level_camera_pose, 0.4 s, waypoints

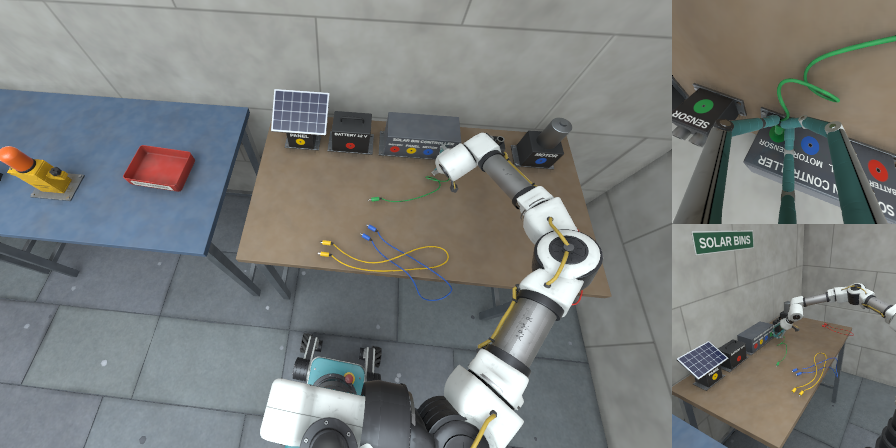R 390 898 666, 23 77 59, -93 -1 37, 4, tips 0 -14 200, 2 0 196, 2 9 197. Base. Camera 947, 0 91 42, 100 0 0
R598725417523577559407499537004t500500500i500500500m500500500 B500500500

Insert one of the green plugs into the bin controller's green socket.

R598724418523577559407499537032t500529488i475487487m520479486
